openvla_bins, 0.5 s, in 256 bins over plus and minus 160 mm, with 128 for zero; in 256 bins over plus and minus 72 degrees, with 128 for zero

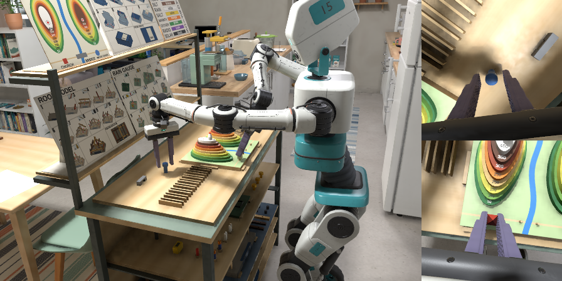R 123 48 1574, -31 82 48, 36 -36 86, 18. L -188 92 1535, 4 93 37, -92 18 -36, 44. Base. Camera 1574, -4 -93 -38

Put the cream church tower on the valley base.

128 133 130 128 128 128 0 128 133 130 128 128 128 87 128 128 128
